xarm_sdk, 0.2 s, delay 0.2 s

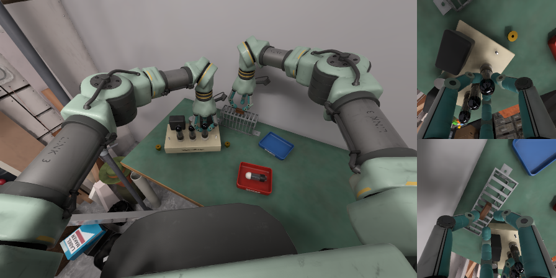R 662 -213 148, 9 -5 -100, -84 53 -10, 30, tips 0 -23 147, 20 11 146, -20 11 146. L 573 -42 116, -2 -1 -100, -55 -83 2, 22, tips 0 18 146, 15 -9 146, -18 -10 146. Base. Head -6 50. Camera 95 -3 608, 64 -7 -77, -11 -99 0
right.set_servo_cartesian([662.5, -213.2, 148.1, -174.3, 0.3, -121.9])
right.set_gripper_position(179)
right.move_thumb(0.0, -23.1, 146.6)
right.move_index(19.7, 11.5, 146.2)
right.move_middle(-20.2, 11.4, 146.4)
left.set_servo_cartesian([572.9, -42.3, 116.0, 178.9, 0.9, -33.4])
left.set_gripper_position(129)
left.move_thumb(0.0, 18.4, 146.2)
left.move_index(14.8, -8.7, 146.1)
left.move_middle(-18.2, -10.1, 146.0)
base.move(0.0, 0.0, 0.0)
head.move(-6.2, 50.1)

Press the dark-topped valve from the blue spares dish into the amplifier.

right.set_servo_cartesian([664.7, -214.7, 146.0, -174.5, 0.3, -122.0])
right.set_gripper_position(177)
right.move_thumb(0.0, -22.5, 146.8)
right.move_index(19.5, 11.5, 146.3)
right.move_middle(-20.2, 11.3, 146.4)
left.set_servo_cartesian([575.1, -43.5, 109.0, 178.9, 1.1, -33.5])
left.set_gripper_position(40)
left.move_thumb(-1.0, -6.2, 132.1)
left.move_index(-12.7, 8.4, 125.5)
left.move_middle(11.4, 9.0, 125.4)
base.move(-0.1, 0.1, 0.0)
